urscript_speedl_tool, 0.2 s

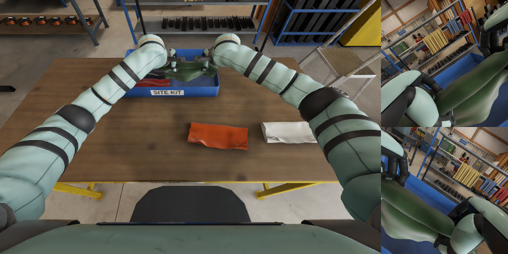R 47 402 539, -28 95 16, 1 -16 99, 0, tips 14 32 90, 15 48 91, 5 38 53. L -56 401 538, 26 95 18, 2 18 -98, 3, tips 12 -27 92, 15 -48 91, 6 -38 50. Base. Head 0 55. Camera 559, 0 86 52, 100 0 0

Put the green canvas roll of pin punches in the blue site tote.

speedl(in_tool([0.000, 0.000, 0.000, 0.00, 0.00, 0.00]), a=5) # right
rq_move(255) # right
set_thumb([0.000, 0.000, 0.000]) # right
set_index([0.000, 0.000, 0.000]) # right
set_middle([0.000, 0.000, 0.000]) # right
speedl(in_tool([0.000, 0.000, 0.000, 0.00, 0.00, 0.00]), a=5) # left
rq_move(253) # left
set_thumb([0.000, 0.000, 0.000]) # left
set_index([0.000, 0.000, 0.000]) # left
set_middle([0.000, 0.000, 0.000]) # left
set_base([0.008, -0.026, 0.00])
set_head([0.00, 0.00])
